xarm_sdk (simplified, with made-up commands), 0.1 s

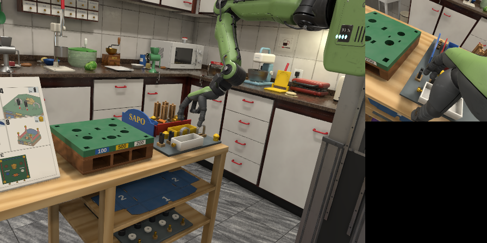R 301 -406 945, 27 10 -96, 35 -94 0, 72, tips 15 3 125, 24 90 125, 6 90 125, -10 41 66. Base. Camera 810 450 1225, -47 -84 -28, -88 45 12
arm.set_servo_cartesian([301.3, -406.3, 945.0, 180.0, -16.6, 20.5])
arm.set_gripper_position(637)
arm.move_thumb(14.9, 3.3, 124.6)
arm.move_index(23.6, 90.2, 125.5)
arm.move_middle(6.0, 90.3, 125.4)
arm.move_ring(-10.0, 40.6, 66.2)
base.move(0.0, 0.0, 0.0)

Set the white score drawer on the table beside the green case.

arm.set_servo_cartesian([300.4, -406.3, 945.1, 179.9, -16.8, 20.6])
arm.set_gripper_position(641)
arm.move_thumb(15.1, 2.8, 124.3)
arm.move_index(23.6, 90.1, 125.5)
arm.move_middle(6.0, 89.9, 125.3)
arm.move_ring(-9.9, 40.7, 66.3)
base.move(-0.1, 0.0, 0.0)
